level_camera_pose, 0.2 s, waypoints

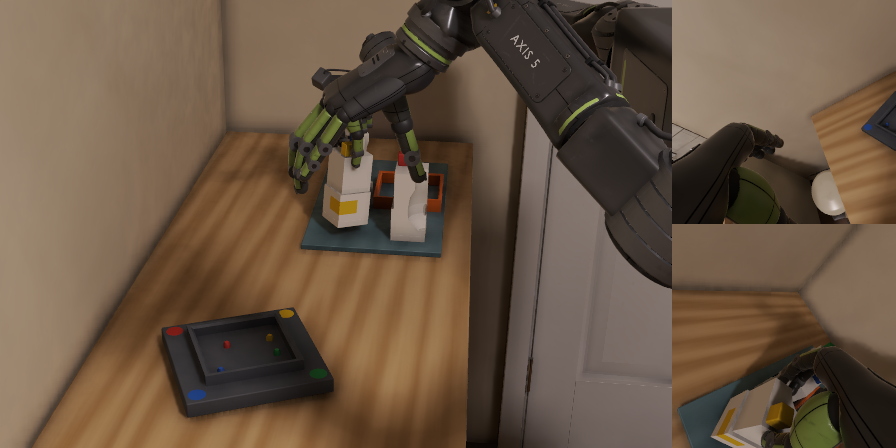R 22 669 1669, 0 100 1, -41 -1 91, 47, tips 15 15 124, 24 78 125, 6 77 124, -10 40 61, -21 40 55. L 26 414 980, 0 100 0, 100 0 6, 96, tips 15 12 123, 21 -106 124, 4 -106 125, -13 -107 122, -28 -104 102. Base. Camera 823, 0 43 90, 100 0 0
R505667667500600501459499591047t500500500i500500500m500500500r500500500l500500500 L506604495500600500600500506096t500500500i500500500m500500500r500500500l500500500 B500500500

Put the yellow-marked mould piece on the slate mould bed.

R505665667500600501459500591032t503535491i498481496m501487496r500501495l500501497 L507604495500600500600500506096
